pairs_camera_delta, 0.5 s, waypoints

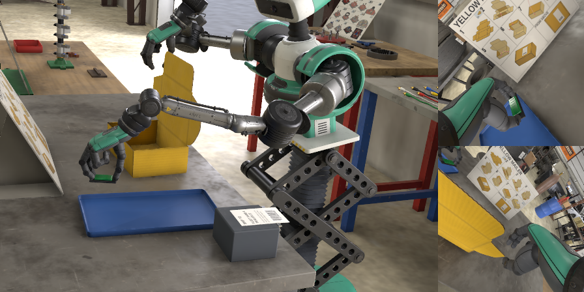R -189 -253 1957, -14 88 45, -90 7 -43, 28, tips 15 26 124, 23 68 125, 6 69 125, -10 40 66, -21 40 59. L -282 68 1550, -9 94 34, 100 7 6, 43, tips 15 -18 125, 23 -76 125, 7 -76 125, -10 -41 57, -22 -41 52. Base. Camera 688, 9 -94 -34

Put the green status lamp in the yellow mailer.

R: position x=+0 y=+0 z=+0 grip=-1 thumb thumb_x=+0 thumb_y=+0 thumb_z=+0 index index_x=+0 index_y=+0 index_z=+0 middle middle_x=+0 middle_y=+0 middle_z=+0 ring ring_x=+0 ring_y=+0 ring_z=+0 little little_x=-1 little_y=+0 little_z=-1 | L: position x=+25 y=-57 z=+51 rotation rx=-1.6 ry=+20.5 rz=+7.1 grip=-15 thumb thumb_x=+2 thumb_y=-19 thumb_z=-3 index index_x=-1 index_y=+9 index_z=-1 middle middle_x=+0 middle_y=+8 middle_z=-2 ring ring_x=+0 ring_y=-2 ring_z=-1 little little_x=+0 little_y=-1 little_z=-1 | base forward=+0 left=+0 turn_left=+0.0
